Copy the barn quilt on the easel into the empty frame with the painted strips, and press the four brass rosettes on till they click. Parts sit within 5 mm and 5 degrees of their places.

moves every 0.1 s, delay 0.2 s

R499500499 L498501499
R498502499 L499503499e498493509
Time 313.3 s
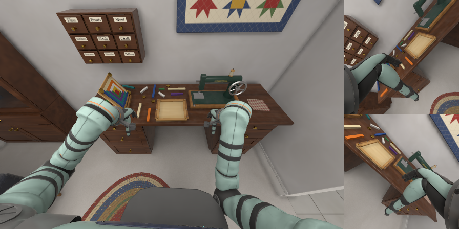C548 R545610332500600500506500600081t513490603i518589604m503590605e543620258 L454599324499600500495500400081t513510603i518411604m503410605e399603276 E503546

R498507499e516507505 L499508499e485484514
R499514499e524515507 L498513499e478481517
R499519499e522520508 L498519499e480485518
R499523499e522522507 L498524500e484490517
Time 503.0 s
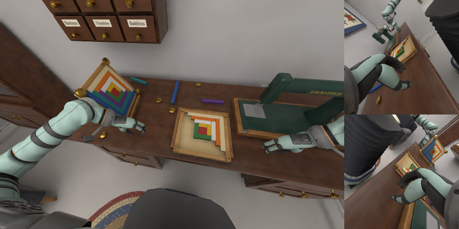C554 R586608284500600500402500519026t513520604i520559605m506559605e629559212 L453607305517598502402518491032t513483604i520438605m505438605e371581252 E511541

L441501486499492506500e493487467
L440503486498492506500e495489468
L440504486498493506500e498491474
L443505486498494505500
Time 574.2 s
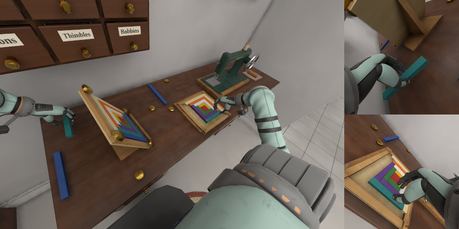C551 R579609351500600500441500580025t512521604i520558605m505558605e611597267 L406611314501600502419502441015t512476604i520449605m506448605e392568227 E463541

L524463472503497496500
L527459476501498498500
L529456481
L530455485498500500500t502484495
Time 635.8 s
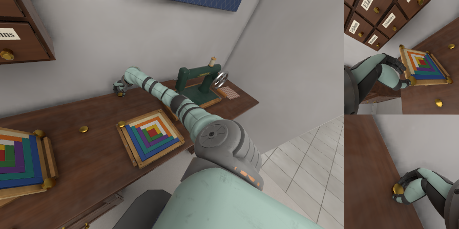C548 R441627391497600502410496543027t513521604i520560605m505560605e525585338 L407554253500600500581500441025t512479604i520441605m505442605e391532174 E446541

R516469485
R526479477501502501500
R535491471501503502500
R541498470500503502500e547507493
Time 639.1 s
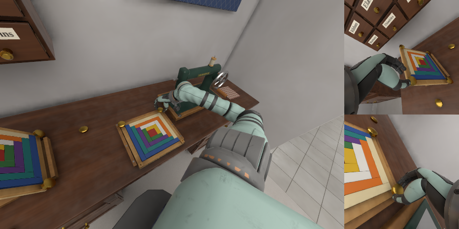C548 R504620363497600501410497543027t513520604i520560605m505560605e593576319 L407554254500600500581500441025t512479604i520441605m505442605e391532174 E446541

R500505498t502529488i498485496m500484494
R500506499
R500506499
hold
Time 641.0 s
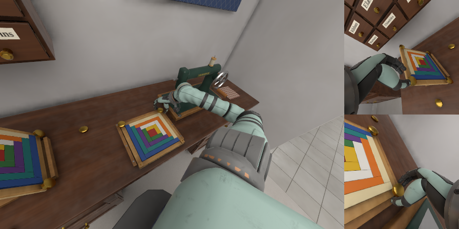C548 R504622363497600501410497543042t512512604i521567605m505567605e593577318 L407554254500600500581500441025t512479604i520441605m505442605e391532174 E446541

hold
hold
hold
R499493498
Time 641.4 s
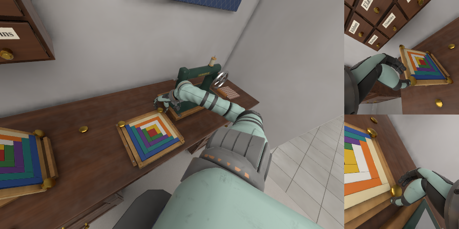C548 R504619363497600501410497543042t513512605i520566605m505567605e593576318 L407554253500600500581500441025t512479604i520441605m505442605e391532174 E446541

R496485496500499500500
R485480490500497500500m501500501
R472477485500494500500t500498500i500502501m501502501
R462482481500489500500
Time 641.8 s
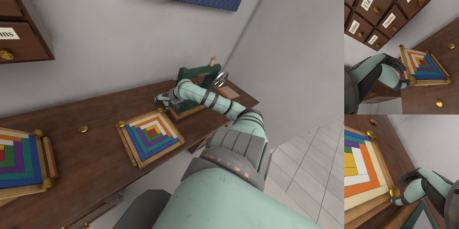C548 R503616363497600501409497542042t513512605i520566605m505567605e593574320 L407554253500600500581500441025t512479604i520441605m505442605e391532174 E446541

R456490477500486500500e466497528
R455495476500486501500e461505525
R455497477500486501500e459510522
R455498477500485501500e455516519
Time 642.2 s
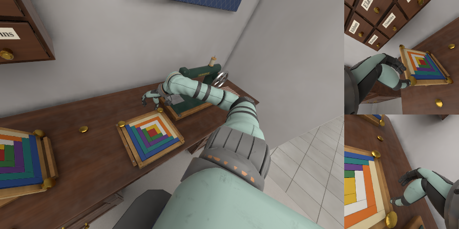C548 R488609355497600501404497528045t513511605i521568606m506568606e583569330 L407554254500600500581500441025t512479604i520441605m505442605e391532174 E446541

R454500476500484501500e452521515
R452500475500483501500e448522512
R452501475500483501500e446522508
R451502474500483501500e444521504
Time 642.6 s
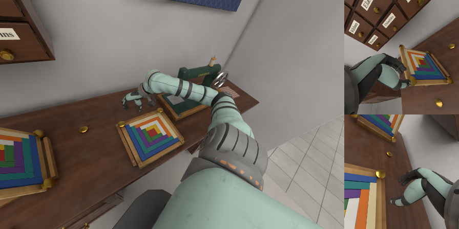C548 R465608345497600500400497503045t513511605i521569606m506568606e559576340 L407554254500600500581500441025t512479604i520441605m505442605e391532174 E446541

R450503474500482501500e442518500
R450505474500482501500e441515496
R451507474500482501500e442513491
R453511475500482501500
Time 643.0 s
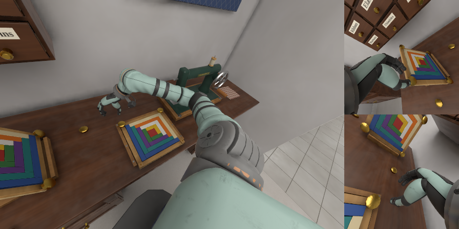C548 R446609336497600499402497480045t513511605i521569606m506568606e541581341 L407554253500600500581500441025t512479604i520441605m505442605e391532174 E446541

R457515477500483501500
R468519482500486501500
R479520487500488501500
R489517492500492501500
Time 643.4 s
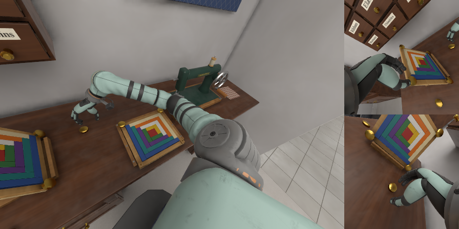C548 R425613326497600498411496455045t513511605i521569606m506568606e518585337 L407554254500600500581500441025t512479604i520441605m505442605e391532174 E446541

R496512495501496501500
R500507497
hold
R500500499500500500500
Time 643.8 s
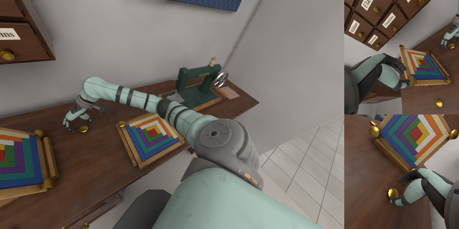C548 R419621323497600497417496444045t513511605i521569606m506568606e511588332 L407554254500600500581500441025t512479604i520441605m505442605e391532174 E446541

hold
R501500498
hold
hold
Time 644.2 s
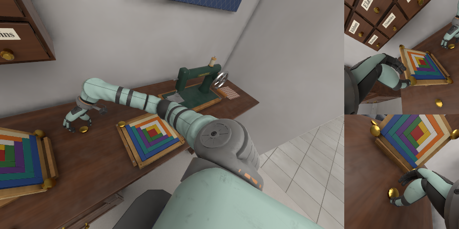C548 R419621323497600497418496444045t513511605i521569606m506568606e510588332 L407554254500600500581500441025t512479604i520441605m505442605e391532174 E446541

R499503499
R497508500
R497511500
R499512499
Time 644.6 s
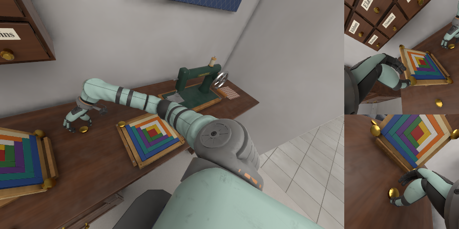C548 R419622323496600497418496444045t513511605i521569606m506568606e510588332 L407554254500600500581500441025t512479604i520441605m505442605e391532174 E446541

R500509498
R501505498t500503500i499497500m500497500
R501503498t500508500i499492500m500491500
Rt500505500i500494500m500494500
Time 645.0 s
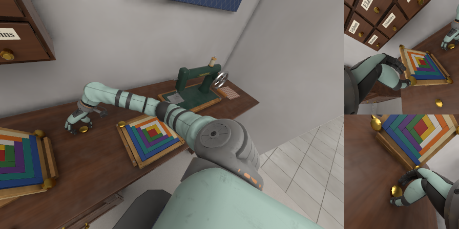C548 R418626323497600497418496444045t513511605i521569606m506568606e510590330 L407554254500600500581500441025t512479604i520441605m505442605e391532174 E446541

Rt501507499i500498499m500497499
Rt501514497i500495498m499495498
Rt502520496i499492498m499493497
hold
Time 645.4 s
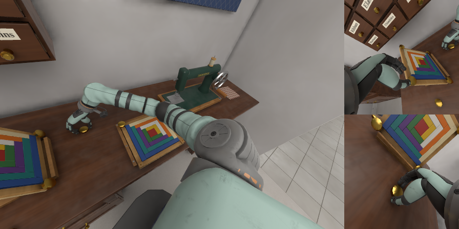C548 R418627323497600497418496444036t512514605i520562606m506562605e509590330 L407554254500600500581500441025t512479604i520441605m505442605e391532174 E446541

Rt501514497m500493498
R501500498i499494499m500492498
R501494498t501514497i499493499
R504484499
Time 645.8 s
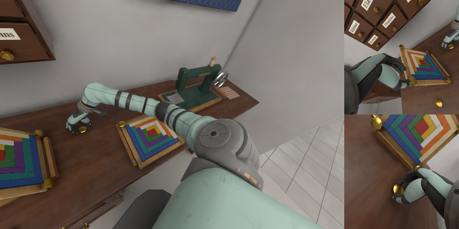C548 R418627323497600497418496444027t513520604i520560605m505560604e509590330 L407554254500600500581500441025t512479604i520441605m505442605e391532174 E446541

R513471498500499500500t500509498i500496499m500495499
R524464497500497500500
R539468497500493500500t500511498i500495499m500494499
R552477497500489500500t501513497m500493498
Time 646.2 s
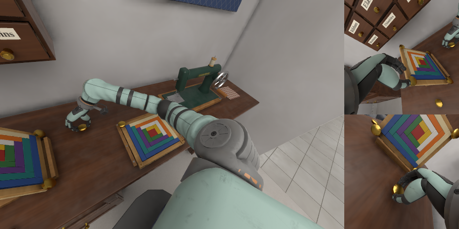C548 R421620323497600497418496443027t513520604i520559605m505560605e512588333 L407554254500600500581500441025t512479604i520441605m505442605e392532174 E446541

R559487496500487499500t501515497i499494499m500492498
R561493496499486499500e547496507
R562497496499485499500t501515496i499492498m500491497e548496503
R562499495499485499500e548492501
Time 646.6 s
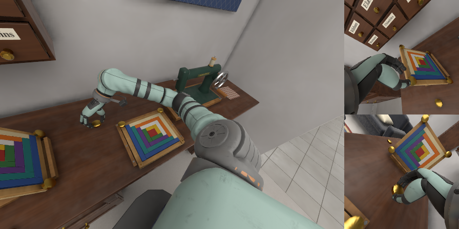C548 R445609322496600498429496430027t513520604i520560605m505560605e535582341 L407554254500600500581500441025t512479604i520441605m505442605e391532174 E446541

R561499496499484499500e548488499
R561500496500484499500e546486496
R560501496500485499500e545484493
R560501496499485499500e543482490
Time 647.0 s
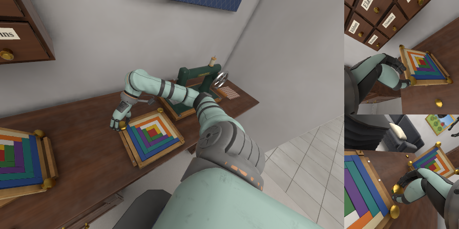C548 R469608321497600497444495417027t513520604i520559605m505560605e552579341 L407554253500600500581500441025t512479604i520441605m505442605e391532174 E446541

R558501496499484499500e541482487
R557502496500485499500e537482485
R556503496500485499500e535484483
R555504496500485499500e532487481
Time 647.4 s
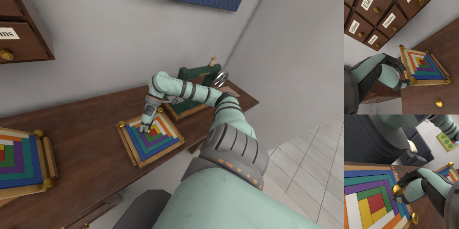C548 R494608320497600496465495407027t513520604i520559605m505560605e573571336 L407554253500600500581500441025t512479604i520441605m505442605e391532174 E446541

R555505496500485499500e529490479
R553507496500485499500e526491479
R546509496500485499500e520495482
R536510496500487499500e513498487
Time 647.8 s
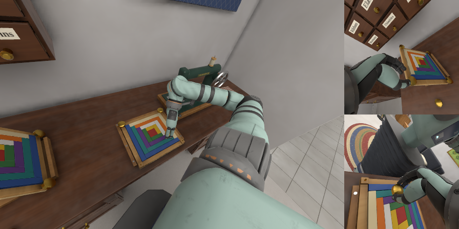C548 R519610319498600496486496401027t513520604i520559605m505560605e590565325 L407554254500600500581500441025t512479604i520441605m505442605e391532174 E446541

R522510497500490498500e504500496
R511509498500493499500e498501502
R505506499t501513497i499494499m500492498e496500504
R502502498500499499500t501511498i499496500m500493499e496500505
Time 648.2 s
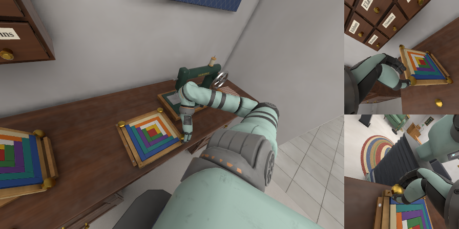C548 R534614318500600496505496400027t513520604i520559605m505560605e598564318 L407554254500600500581500441025t512479604i520441605m505442605e391532174 E446541

hold
hold
R499504499
R498507499
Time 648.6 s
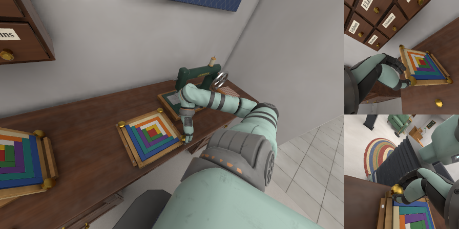C548 R535615318501600496508496400027t513520605i520559605m506560606e598564318 L407554254500600500581500441025t512479604i520441605m505442605e391532174 E446541

R499508499
R500508499
R501506498
R501505498
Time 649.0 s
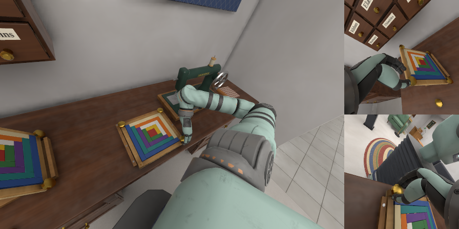C548 R534618319501600496508496400027t513520605i520559605m506560606e597566318 L407554254500600500581500441025t512479604i520441605m505442605e391532174 E446541

R501505498
R501504498
Rt500512497i500495499
hold
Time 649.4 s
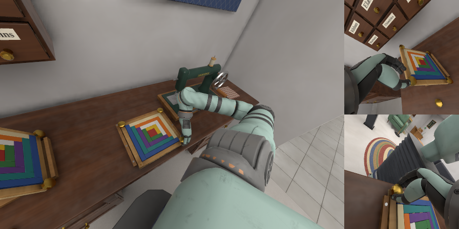C548 R535620319501600496508496400028t513520605i520559605m506560606e597568318 L407554254500600500581500441025t512479604i520441605m505442605e391532174 E446541

hold
R500502498t500517495i499492498m499491496
R500504498t501522493i498490497m499489495
R500505498t501524492i498489497m499488495
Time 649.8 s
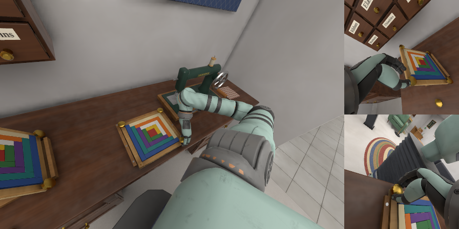C548 R535621319501600496508496400027t513520605i520559605m506560606e597568317 L407554254500600500581500441025t512479604i520441605m505442605e391532174 E446541

R500506498t501527490i498488497m500487495
R500506499t502530488i499487496m500486495
R500506498t502531488i498486496
R500506498m499485495
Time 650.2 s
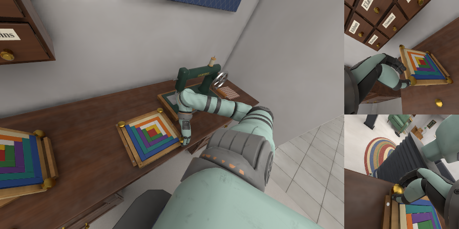C548 R534622319501600496508496400026t514520604i520558605m505559604e597569318 L407554254500600500581500441025t512479604i520441605m505442605e391533175 E446541

Rt502531488i498486496
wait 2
R500503498
R500500498t501524492i498489497m500489496
Rt500508498i499496499m500496499
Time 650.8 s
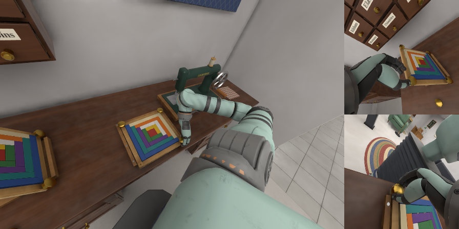C548 R535622319501600496508496400025t514520604i520558605m505559604e597569318 L407554254500600500581500441025t512479604i520441605m505442605e391533175 E446541

Rt500499500i500501500m500501500
Rt500499500i500501500m500501500
Rt500499500i500502500m500502500
Rt500499500i500502500m500502500
Rt500494500i500506500m500506500
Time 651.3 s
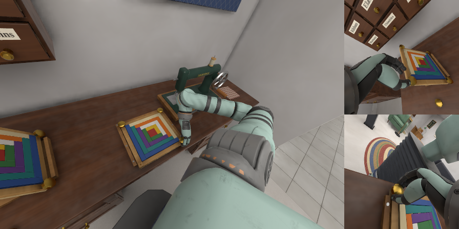C548 R535622319501600496508496400030t514518604i520560605m505560605e597569317 L407554254500600500581500441025t512479604i520441605m505442605e391532174 E446541

Rt499493500i500506500m500506500
Rt499495500i500504500m500504500
Rt499498500m501501500
R500499499t499500500
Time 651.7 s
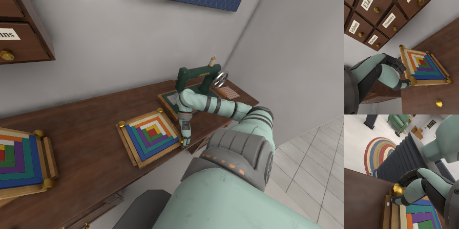C548 R535622318501600496508496400040t514513604i520565605m505566605e597569317 L407554254500600500581500441025t512479604i520441605m505442605e391532174 E446541

R500496499
R501493498
R501495498t500501500
hold
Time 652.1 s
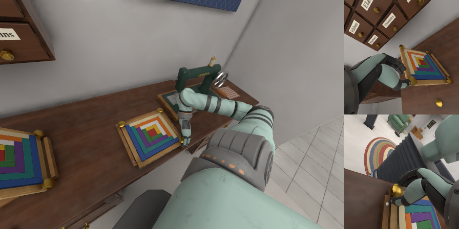C548 R534621318501600496508496400042t513512604i520566605m506566605e597568318 L407554254500600500581500441025t512479604i520441605m505442605e391532174 E446541

hold
E502500
E516500
E542500
E574500
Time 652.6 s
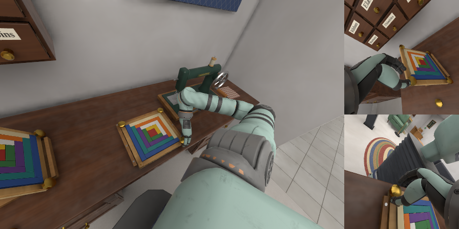C548 R535620318501600496507496400041t513512604i520566605m506566605e598567317 L407554254500600500580500440025t512479604i520441605m505442605e391532175 E446541

E605500
E628500
E641500
E642500
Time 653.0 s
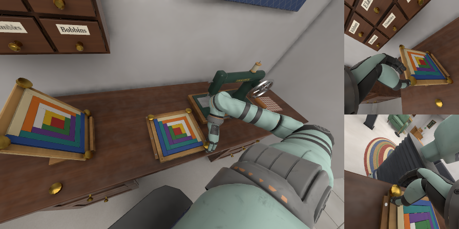C551 R562619301499600496474496404041t513512604i520566605m506566605e621566280 L420553283500600500556500417025t512479604i520441605m505442605e379531214 E465541

E630500
E607500
E575500
hold
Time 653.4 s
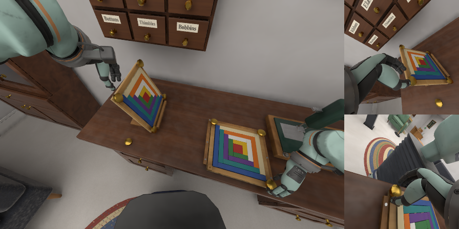C554 R592618254497600497425496434041t513512604i520566605m506566605e628565203 L464552318500600500501500400025t512479604i520441605m505442605e391530283 E500541

hold
hold
hold
hold
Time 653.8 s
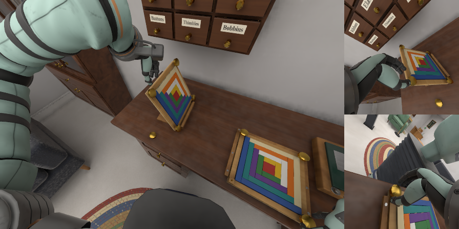C553 R595618236496600498414496450041t513512604i520566605m506566605e621565179 L481552323500600500482500402025t512479604i520441605m505442605e403530303 E511541

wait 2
R498494499 L497506497500503500500t500505500i500495500m500495500
R497488501 L496512495500507500500t500511500i500490500m500489500
R491484510 L494517491500513500500
R483483520501500499500 L493518486500520500500
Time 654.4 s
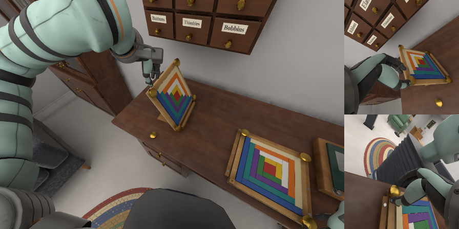C553 R594615236496600498413496450041t513512604i520566605m506566605e621563179 L481554322500600500476500403033t512483604i520437605m505438605e402533303 E511541

R478488526501501498500e512500535 L493516485499524501500e497535501
R476494529 L494514485499527503500e501533501
R478498530501501499500 L495514486499528504500e503532501
R479498527502501499500 L494515486498528504500e504532500
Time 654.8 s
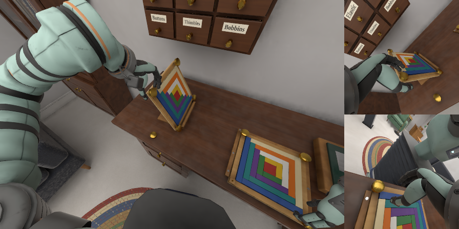C554 R587610245498600498413498451041t513512604i520566605m506566605e625561188 L479560316498600500448499414046t512490604i520432605m505431605e397543301 E511541

R481498522 L492520486499528504500e504535498
R485499518501501500500 L491523487500528503500e504536496
R489499512 L490527488500527502500e505540493
R493499507 L490532490500526501500e506544490
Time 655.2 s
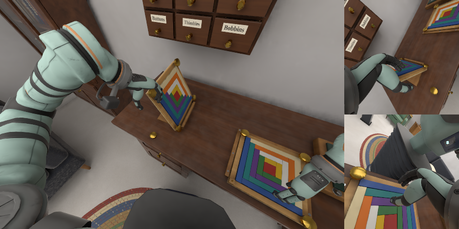C553 R579609256500600499413499451041t513512604i520566605m506566605e628564203 L477568311492600501417494444046t512490604i520432605m505431605e395558298 E511541

L490537492500524500500e507547484
R498501500 L490542495500521499500e508550478
L490546499499518497500e511551473
L491549503498514495500e514549470
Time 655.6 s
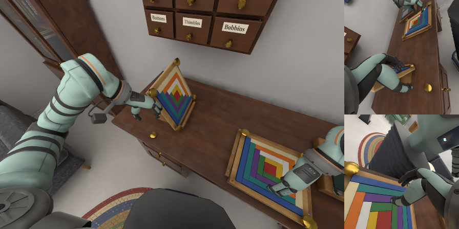C553 R577609260499600500412499452041t513512604i520566605m506566605e628566208 L473585307493600504402494483046t512490604i520432605m505431605e394584287 E511541

L493550507498510495500e518544471
R499500499500500499500 L495550509498508495500e521537474
L496544508499504496500e521528479
L497535505499501498500e519520485
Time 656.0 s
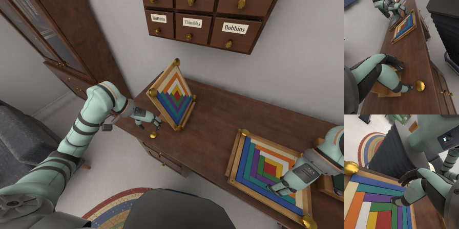C554 R577608260500600500412499452041t513512604i520566605m506566605e628566209 L470604309501600501400501499046t512490604i520432605m505431605e397600275 E511541

L498525502
L499516500
L499507500501499500500
hold
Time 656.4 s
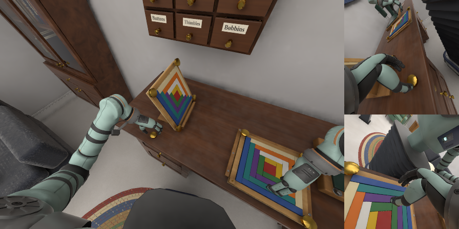C554 R577608260500600500412500452041t513512604i520566605m506566605e628566209 L470618312504600499400504502046t512490604i520432605m505431605e403610265 E511541

hold
L499501499
hold
L498503499
L497506500
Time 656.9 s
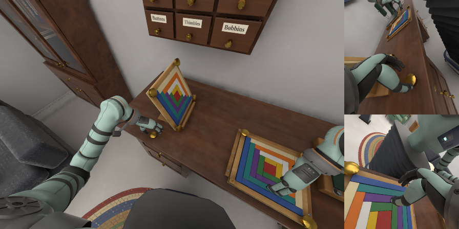C554 R577608260500600500412500452041t513512604i520566605m506566605e628566209 L470619312504600500400504501046t512490604i520432605m505431605e404611263 E511541

L498510500
L498513500
L498512500
L499508499
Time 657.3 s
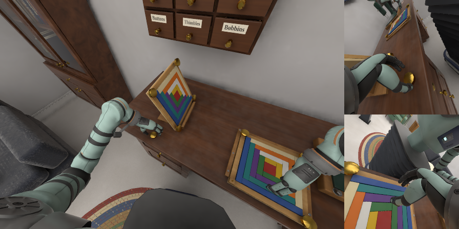C554 R577608260500600500412500452041t513512604i520566605m506566605e628566209 L470622312504600500400504501046t512490604i520432605m505431605e404612262 E511541

L499505499t500493500i500506500m500505500
Lt500488500i500511500m500511500
Li500511500m500512500
R499501499 Lt501495500i499501500m500501500
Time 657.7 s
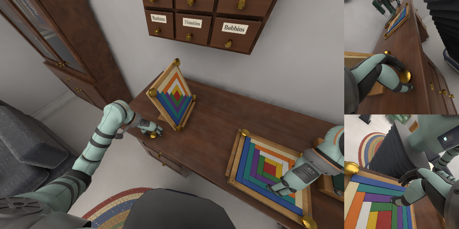C553 R577608260500600500412500452041t513512604i520566605m506566605e628566209 L469625312504600500400504501043t512489604i520434605m505433605e405613260 E511541

L499502499500500499500t501490498i499503499m500502499
Lt502484496i499505498m500504498
L500498499t502484496i499507498m500506498
L500491499t501485497i499508498m500507498e504497512
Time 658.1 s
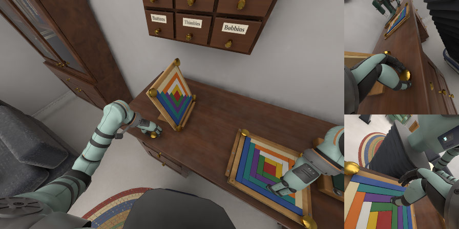C553 R577609260500600500412500452041t513512604i520566605m506566605e628566209 L469625312504600500400504501029t512482604i520440605m505439605e405613260 E511541

L503479497e502492519
L510467492500501500500e500486529
L522465484500503500500e505485534
L535472476500506499500e517490534
